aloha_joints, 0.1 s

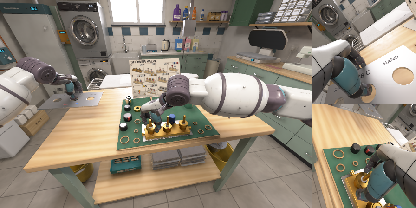R joints 116 51 -86 123 66 -62 38, 656 -64 77, 0 -1 -100, 78 63 0, 32, tips 21 22 153, 22 94 154, 9 54 91. L joints 97 49 -50 89 49 -69 32, 924 344 143, 19 0 -98, -98 0 -19, 50, tips 22 -22 153, 30 -93 155, 6 -93 154. Torso joints 387. Base. Head -10 33. Camera 239 -16 478, 83 -14 -55, -17 -99 0
[1.690, 0.860, -0.872, 1.560, 0.854, -1.205, 0.554, 0.42, 0.022, -0.022, 0.153, 0.030, -0.093, 0.155, 0.006, -0.093, 0.154, 2.030, 0.890, -1.499, 2.150, 1.153, -1.079, 0.663, 0.27, 0.021, 0.022, 0.153, 0.022, 0.094, 0.154, 0.009, 0.054, 0.091, 0.387, 0.000, 0.000, 0.000, -0.173, 0.577]

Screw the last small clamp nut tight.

[1.693, 0.859, -0.872, 1.557, 0.859, -1.212, 0.551, 0.29, 0.023, -0.036, 0.151, 0.030, -0.083, 0.153, 0.006, -0.089, 0.154, 2.030, 0.905, -1.498, 2.070, 1.417, -0.960, 0.213, 0.27, 0.021, 0.021, 0.153, 0.022, 0.094, 0.154, 0.009, 0.055, 0.098, 0.388, 0.000, 0.000, 0.000, -0.173, 0.579]
